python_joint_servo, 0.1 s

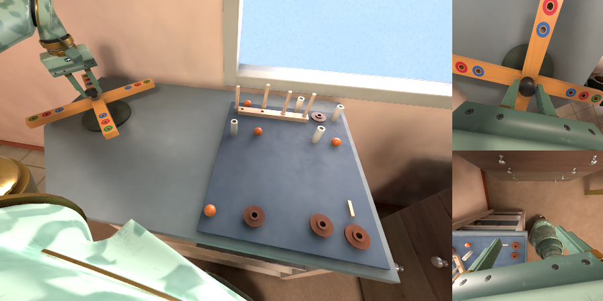R joints 153 73 -113 116 -117 136 -130, 389 -362 257, 0 0 -100, -84 -54 0, 110. L joints 78 91 -61 75 -130 117 -168, 387 660 105, 0 0 -100, -92 39 0, 34. Torso joints 247. Base. Head 30 52. Camera 170 38 434, 53 31 -79, 50 -87 0
right.servo_j([2.671, 1.274, -1.972, 2.027, -2.033, 2.382, -2.272])
right.gripper.move(0.110)
left.servo_j([1.365, 1.584, -1.072, 1.309, -2.272, 2.038, -2.933])
left.gripper.move(0.034)
torso.move(0.247)
base.move(0.000, 0.000, 0.000)
head.move(0.524, 0.906)

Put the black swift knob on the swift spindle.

left.servo_j([1.365, 1.584, -1.073, 1.308, -2.270, 2.035, -2.932])
left.gripper.move(0.041)
